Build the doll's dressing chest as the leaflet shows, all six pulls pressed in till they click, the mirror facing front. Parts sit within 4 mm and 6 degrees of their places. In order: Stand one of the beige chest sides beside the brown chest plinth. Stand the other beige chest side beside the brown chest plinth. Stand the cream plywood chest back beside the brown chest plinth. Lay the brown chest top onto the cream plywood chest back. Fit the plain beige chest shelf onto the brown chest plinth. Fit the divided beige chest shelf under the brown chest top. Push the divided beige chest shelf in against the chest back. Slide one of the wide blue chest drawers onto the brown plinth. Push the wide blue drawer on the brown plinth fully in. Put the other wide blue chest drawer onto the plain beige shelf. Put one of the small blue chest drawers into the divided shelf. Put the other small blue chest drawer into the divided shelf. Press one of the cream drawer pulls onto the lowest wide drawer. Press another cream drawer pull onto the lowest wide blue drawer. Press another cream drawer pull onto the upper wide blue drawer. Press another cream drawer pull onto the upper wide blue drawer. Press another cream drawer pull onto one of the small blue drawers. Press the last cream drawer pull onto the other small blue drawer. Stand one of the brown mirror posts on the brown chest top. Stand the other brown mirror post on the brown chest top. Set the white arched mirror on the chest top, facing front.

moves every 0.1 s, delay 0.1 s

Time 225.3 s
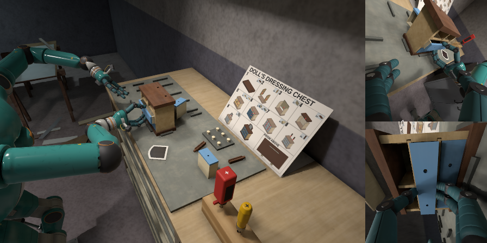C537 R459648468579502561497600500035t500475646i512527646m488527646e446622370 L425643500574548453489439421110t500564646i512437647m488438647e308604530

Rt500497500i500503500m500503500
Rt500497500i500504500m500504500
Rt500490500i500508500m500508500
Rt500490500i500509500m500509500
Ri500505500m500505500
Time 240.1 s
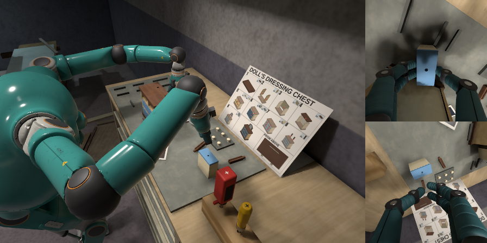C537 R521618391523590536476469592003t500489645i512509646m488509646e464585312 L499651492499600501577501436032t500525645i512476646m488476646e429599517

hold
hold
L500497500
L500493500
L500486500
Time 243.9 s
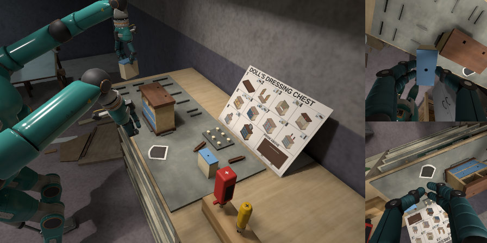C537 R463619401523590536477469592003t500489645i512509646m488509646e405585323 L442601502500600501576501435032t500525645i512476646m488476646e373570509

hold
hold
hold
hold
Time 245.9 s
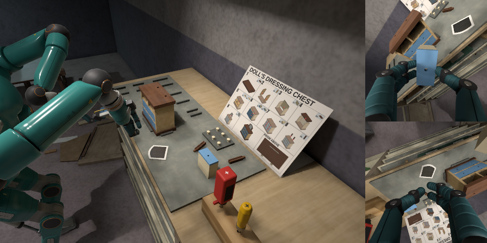C537 R463618401523590536477470592003t500489645i512509646m488509646e405585323 L421635443578547541492573433032t500525645i512476646m488476646e377571484

L521514495536512492500
L534508510536509492500
L542504519534507493500
L541501520528505494500
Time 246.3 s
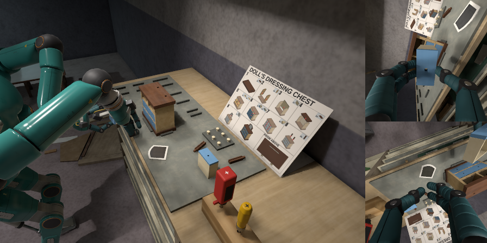C537 R463618401523590536477470592003t500489645i512509646m488509646e405585323 L435638445588513545495598481032t500525645i512476646m488476646e376575468

L534501518520503496500
L526501514510502498500
L519501511
L511500507500500500500
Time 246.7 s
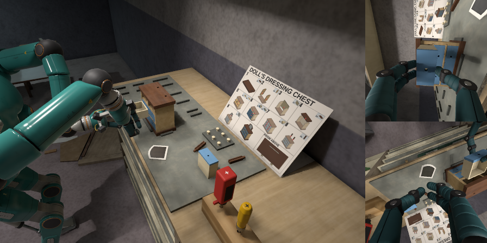C537 R463618401523590536477469592003t500489645i512509646m488509646e405585323 L446638451590501543499600500032t500525645i512476646m488476646e377578467

hold
hold
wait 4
L501500501
L503499501
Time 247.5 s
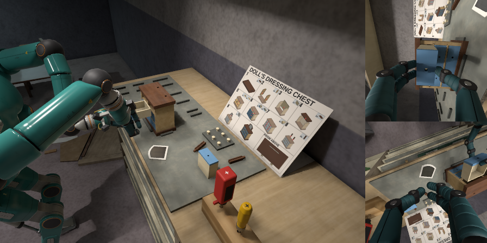C537 R463618401523590536477469592003t500489645i512509646m488509646e405585323 L447638451590501543499600500032t500525645i512476646m488476646e377578467

L504499502501500499500
L503500502
L502501501
L503500501
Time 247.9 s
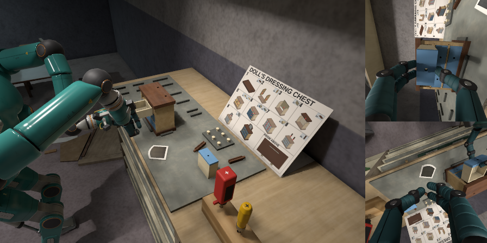C537 R463618401523590536477469592003t500489645i512509646m488509646e405585323 L449638452590500543500600500032t500525645i512476646m488476646e377578467

L504500502
L505500503
L505500503
L505500502
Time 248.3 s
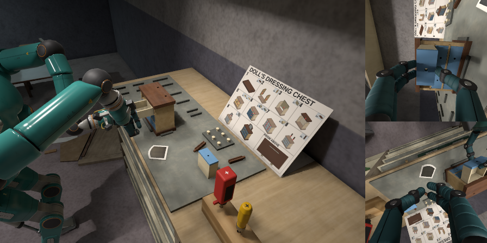C537 R463618401523590536477469592003t500489645i512509646m488509646e405585323 L451638453590500544500600501032t500525645i512476646m488476646e377579468

L505500502
L505500503
L505500503
L505500502
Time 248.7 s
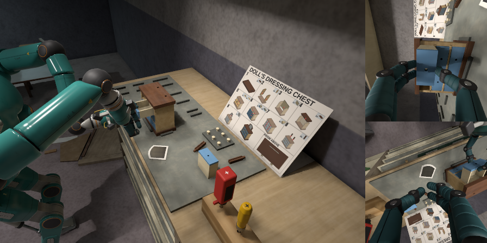C537 R463618401523590536477469592003t500489645i512509646m488509646e405585323 L453638454590500544500600501032t500525645i512476646m488476646e378579469

L505500502
L505500503
L505500503
L505500503
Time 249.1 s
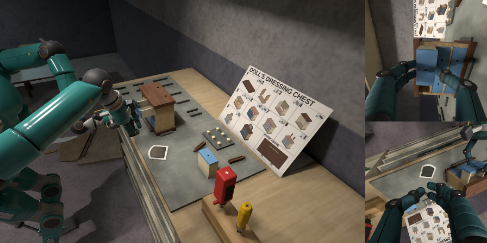C537 R463618401523590536477469592003t500489645i512509646m488509646e405585323 L455638455590500544500600501032t500525645i512476646m488476646e378580469

L505500503
L505500502
L505500502
L505500502
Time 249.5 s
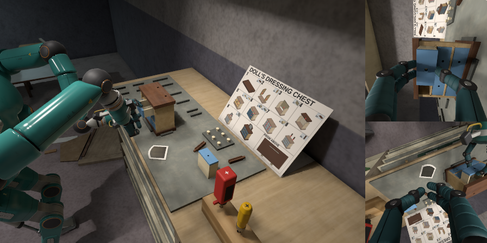C537 R463618401523590536477469592003t500489645i512509646m488509646e405585323 L457638456590500544500600500032t500525645i512476646m488476646e378580470

L505499503
L505500503
L505500503
L505500502
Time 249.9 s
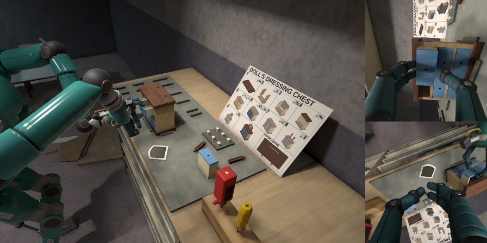C537 R463618401523590536477469592003t500489645i512509646m488509646e405585323 L459638457590500544500600501032t500525645i512476646m488476646e378581471

L505500502
L505500503
L505500503
L505500503
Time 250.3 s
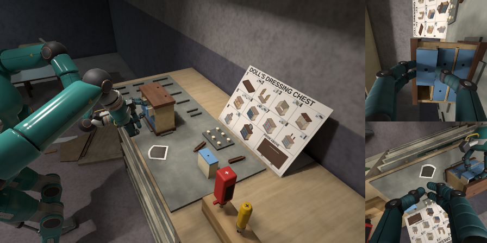C537 R463618401523590536477469592003t500489645i512509646m488509646e405585323 L462638458590500544500600501032t500525645i512476646m488476646e379581471

L504500502
hold
hold
hold
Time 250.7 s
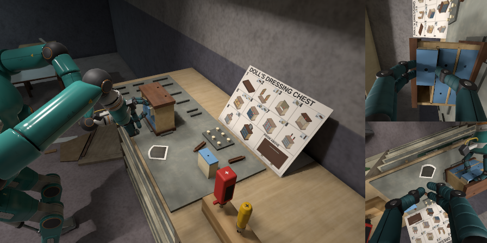C537 R463618401523590536477469592003t500489645i512509646m488509646e405585323 L463638459590500543500600501032t500525645i512476646m488476646e379582472

Lt500490498i500509498m500509498
Lt500499500i500501500m500501500
Lt500501500i500499500m500499500
Lt500502500i500497500m500497500
Lt500503500i500496500m500496500
Lt500507500i500493500m500493500
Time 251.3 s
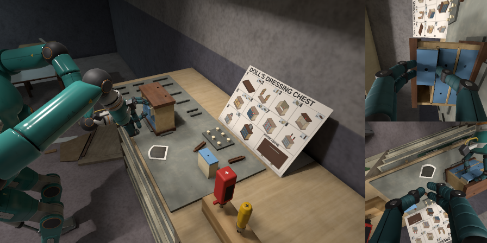C537 R463618401523590536477469592003t500489645i512509646m488509646e405585323 L463638459590500543500600501038t500528645i512473647m488473647e379582472

Lt500509500i500491500m500491500
Lt500507500
hold
hold
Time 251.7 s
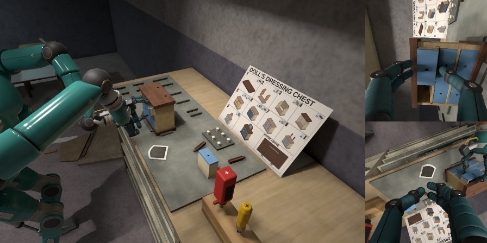C537 R463618401523590536477469592003t500489645i512509646m488509646e405585323 L463638459590500544500600501054t500536645i512465647m488465647e379582472

L498501499
L494502497
L492502495
L491502495
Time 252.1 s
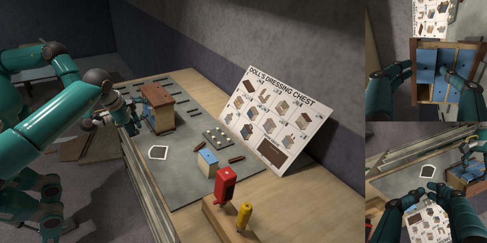C537 R463618401523590536477469592003t500489645i512509646m488509646e405585323 L461639458590500543500600501055t500537645i512464647m488464647e379582471

L492503496
hold
hold
Lt500497500i500503500m500503500
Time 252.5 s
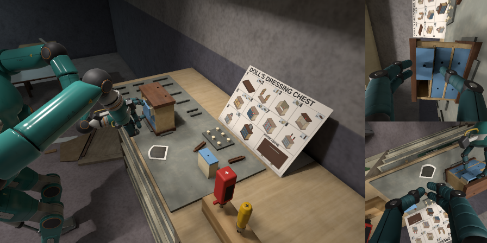C537 R463618401523590536477469592003t500489645i512509646m488509646e405585323 L459640457590500543500600501055t500537645i512464647m488464647e379582470

L500500500t500495500i500505500m500505500
Lt500495500i500505500m500505500
Lt500495500i500505500m500505500
Lt500495500i500505500m500505500
Lt500495500i500505500m500505500
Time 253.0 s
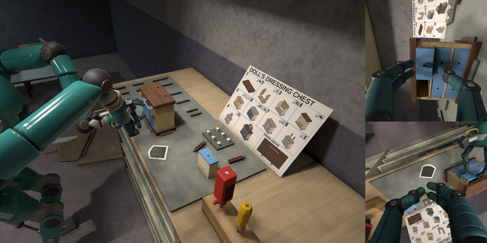C537 R463618401523590536477469592003t500489645i512509646m488509646e405585323 L459640457590500543500600501044t500531646i512470647m488470647e379582470

Lt500495500i500505500m500505500
Lt500495500i500505500m500505500
Lt500495500i500505500m500505500
Lt500495500i500505500m500505500
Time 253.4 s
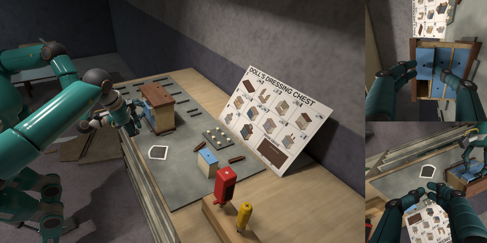C537 R463618401523590536477469592003t500489645i512509646m488509646e405585323 L459640457590500543500600501032t500525645i512475647m488475647e379582470

Lt500495500i500505500m500505500
Lt500495500i500505500m500505500
Lt500495500i500505500m500505500
Lt500495500i500505500m500505500
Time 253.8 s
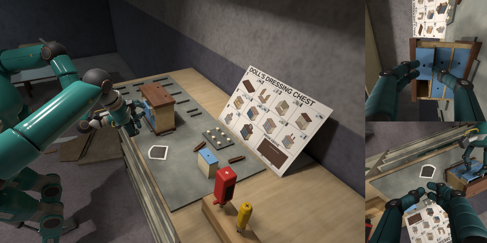C537 R463618401523590536477469592003t500489645i512509646m488509646e405585323 L459640457590500543500600501020t500519645i512481647m488481647e379582470

Lt500495500i500505500m500505500
Lt500495500i500505500m500505500
Lt500496500i500505500m500505500
Lt500498499i500502499m500502499
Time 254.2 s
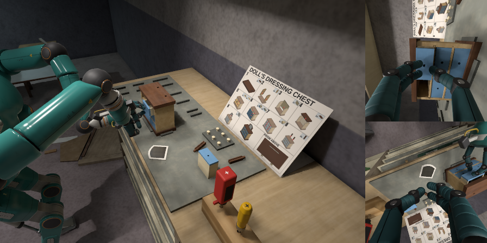C537 R463618401523590536477469592003t500489645i512509646m488509646e405585323 L459640457590500543500600501009t500513645i512487647m488487647e379582470

Lt500492497i500507498m500507498
Lt500498499i500502499m500502499
Lt500493497i500506498m500506498
Lt500490496i500508497m500508497
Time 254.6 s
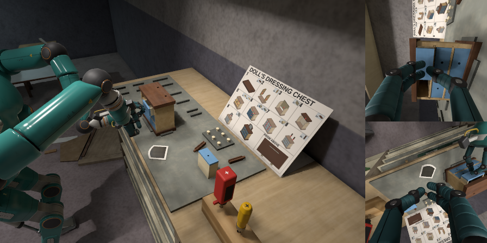C537 R463618401523590536477469592003t500489645i512509646m488509646e405585323 L459640457590500543500600501000t500508644i512491645m488491645e379582470

Lt500502501i500499501m500499501
Lt500506503
Li500496502m500496502
hold
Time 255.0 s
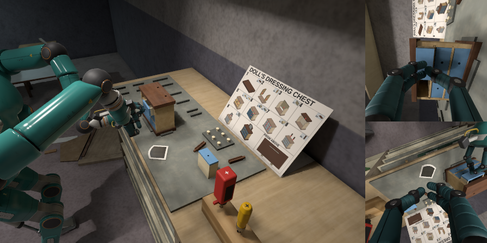C537 R463618401523590536477469592003t500489645i512509646m488509646e405585323 L459640457590500543500600501000t500508644i512492646m488492646e379582470

hold
hold
L503500501
L505500502
L505500503
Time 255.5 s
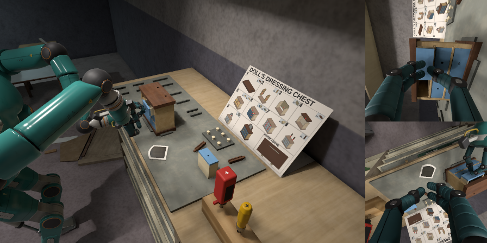C537 R463618401523590536477469592003t500489645i512509646m488509646e405585323 L460640457590500543500600501002t500510645i512491646m488491646e379582470

L504500503
L504500503
L505500502
L505500502
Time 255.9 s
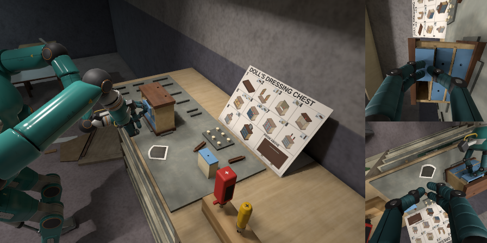C537 R463618401523590536477469592003t500489645i512509646m488509646e405585323 L461640458590500544500600501002t500510645i512491646m488491646e379583471

L505500502
L505500503
L505500503
L504500502
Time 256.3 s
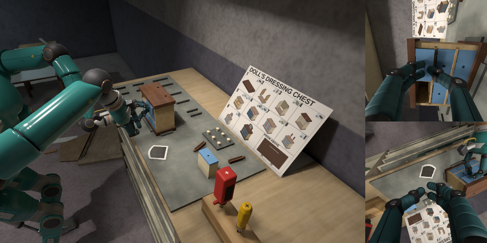C537 R463618401523590536477469592003t500489645i512509646m488509646e405585323 L464640459590500544500600501002t500510645i512491646m488491646e379583472

L504500502
hold
hold
hold
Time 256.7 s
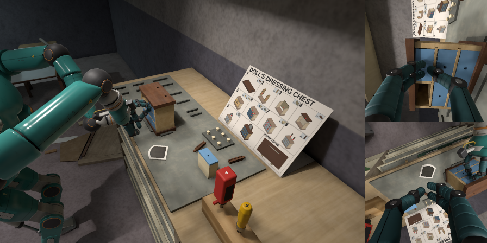C537 R463618401523590536477469592003t500489645i512509646m488509646e405585323 L465640460590500544500600501002t500510645i512491646m488491646e379584472

hold
L499500499
R499499500501500499500 L493499497
R499497500502500499500 L487496494499500500500
R498495500502500499500 L481488493495500501500
R498495501502500498500 L478478495489499501500
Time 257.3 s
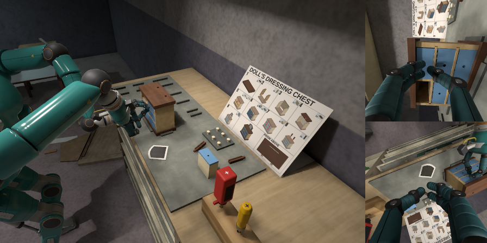C537 R463618401524590537477468592003t500489645i512509646m488509646e404584322 L461638458590500543500600499002t500510645i512491646m488491646e378579472

R498494502503500497500 L481465502479499502500
R497492501505500497500 L485454510471499502500
R496490502506500497500 L485449518466498503500
R495489502506500496500 L481453523464497504500
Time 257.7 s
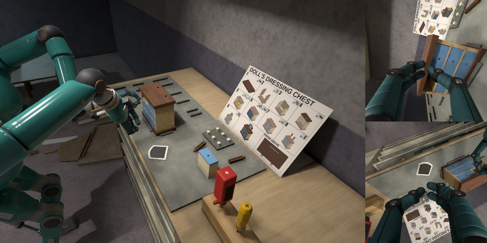C537 R462615401528586542475464590003t500489645i512509646m488509646e399580319 L453623460589518542497594466002t500510645i512491646m488491646e372561489

R495488502507500495500 L475462530463494504500
R495486501508500495500 L469471536463491505500e468485572
R494484502509500494500 L464480542464489507500e465498575
R494484503510500494500 L461485547465487508500
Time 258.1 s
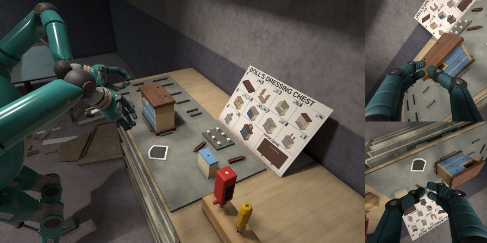C537 R460609402534579551473456586003t500489645i512509646m488509646e390573317 L441608474583544533498562422002t500510645i512491646m488491646e358553519

R494484503509500494500 L460487548466486508500
R495485502508500494500 L460487548467484509500
R495487501508500495500 L461488548468482510500e446507547
R496489502507499496500 L461488548469480511500e446508538
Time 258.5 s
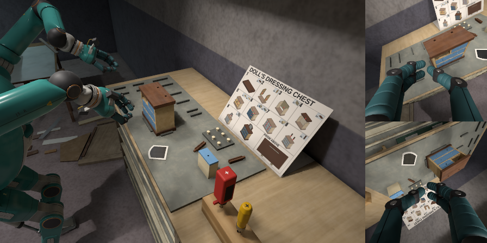C537 R457602404541568561468448579003t500489645i512509646m488509646e381568315 L424602494570568522513518402002t500510645i512491646m488491646e337556544

R496490502506499496500 L461488547471479512500e450510530
R497492501505500497500 L462488547472478514500e454512524
R498493500504500497500 L466489544475480514500
R498496501503500498500 L470491537478482512500
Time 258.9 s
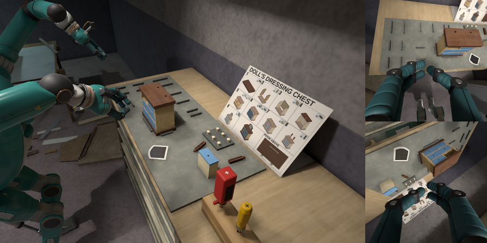C537 R456598404544561567465443575003t500489645i512509646m488509646e377568313 L407597514552585508542482411002t500510645i512491646m488491646e317561555

R499496501502500498500 L479494527484487509500
R499497501502500499500 L486496518490492506500
L494499509496496503500
L498500503499498501500
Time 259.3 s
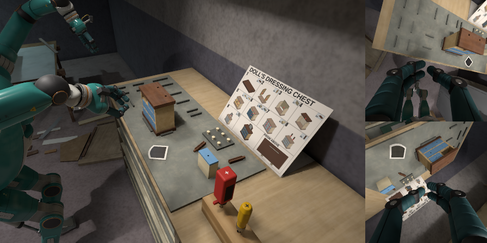C537 R455596405545557569464442573003t500489645i512509646m488509646e375568313 L398595524542591497559470425002t500510645i512491646m488491646e310564558

R500500499
hold
hold
B501498500
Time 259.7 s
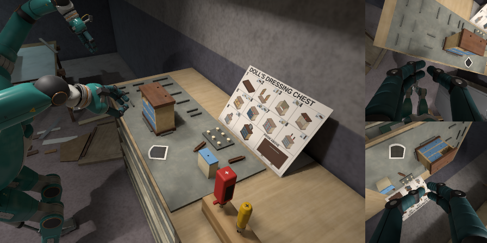C537 R455596405545557569464441573003t500489645i512509646m488509646e375568313 L398595524542591497559470425002t500510645i512491646m488491646e310564558

B501494500
B502489500
B503485500
B504481500
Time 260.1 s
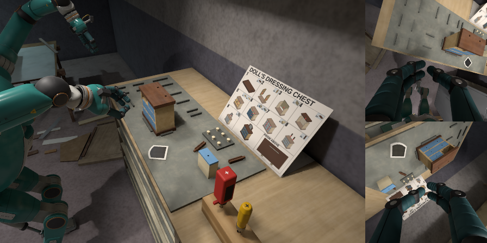C537 R458596401545557568464442573003t500489645i512509646m488509646e378568310 L401595521542591497559470425002t500510645i512491646m488491646e312564555

B504477500
B504474500
B505471500
B506468500
